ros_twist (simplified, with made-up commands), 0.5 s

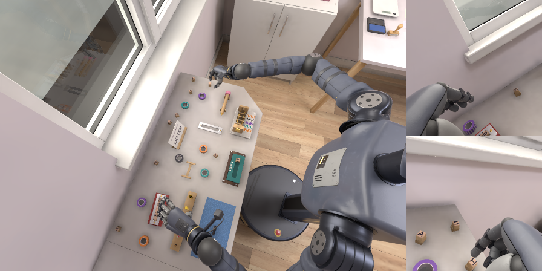R 665 -315 871, 27 22 -94, 80 -59 9, 21, tips 15 22 124, 15 72 125, 6 43 74, -10 40 66, -22 39 59. L 519 321 934, 36 -22 -91, -93 1 -37, 96, tips 15 12 123, 21 -106 124, 4 -106 125, -13 -107 122, -28 -104 102. Base. Camera 407 282 1720, 18 -32 -93, -90 -44 -2

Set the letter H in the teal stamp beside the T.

right_twist: {linear: {x: 0.055, y: -0.062, z: -0.056}, angular: {x: 0.10, y: -0.13, z: -0.88}}
right_gripper: {position: 0.021}
right_thumb: {thumb_x: 0.000, thumb_y: 0.000, thumb_z: 0.000}
right_index: {index_x: 0.000, index_y: 0.000, index_z: 0.000}
right_middle: {middle_x: 0.000, middle_y: 0.000, middle_z: 0.000}
right_ring: {ring_x: 0.000, ring_y: 0.000, ring_z: 0.000}
right_little: {little_x: 0.000, little_y: 0.000, little_z: 0.000}
left_twist: {linear: {x: 0.000, y: 0.000, z: 0.000}, angular: {x: 0.00, y: 0.00, z: 0.00}}
left_gripper: {position: 0.096}
left_thumb: {thumb_x: 0.000, thumb_y: 0.000, thumb_z: 0.000}
left_index: {index_x: 0.000, index_y: 0.000, index_z: 0.000}
left_middle: {middle_x: 0.000, middle_y: 0.000, middle_z: 0.000}
left_ring: {ring_x: 0.000, ring_y: 0.000, ring_z: 0.000}
left_little: {little_x: 0.000, little_y: 0.000, little_z: 0.000}
cmd_vel: {linear: {x: 0.000, y: 0.000}, angular: {z: 0.000}}
